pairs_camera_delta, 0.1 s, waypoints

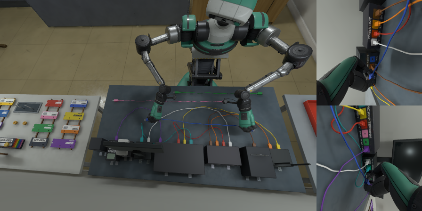R -54 86 898, -63 42 65, 17 89 -42, 4, tips 16 33 124, 16 59 126, 7 45 63, -10 42 56, -22 41 51. L 531 135 823, 70 53 48, 40 -85 35, 4, tips 15 -34 124, 16 -60 125, 7 -45 63, -10 -43 57, -22 -42 51. Base. Camera 939, -8 -41 -91

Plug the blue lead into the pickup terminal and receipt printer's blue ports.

R: position x=+60 y=+25 z=-17 rotation rx=-1.4 ry=-7.2 rz=-15.7 grip=-4 thumb thumb_x=+1 thumb_y=+8 thumb_z=-2 index index_x=+1 index_y=-8 index_z=-2 middle middle_x=+0 middle_y=+0 middle_z=+0 ring ring_x=+0 ring_y=+0 ring_z=+0 little little_x=+1 little_y=-1 little_z=+1 | L: position x=-2 y=+14 z=-8 rotation rx=+1.4 ry=+6.4 rz=+14.4 grip=-3 thumb thumb_x=+1 thumb_y=-13 thumb_z=-4 index index_x=+2 index_y=+13 index_z=-4 ring ring_x=+0 ring_y=+0 ring_z=-1 little little_x=+0 little_y=+0 little_z=+0 | base forward=+0 left=+0 turn_left=+0.1
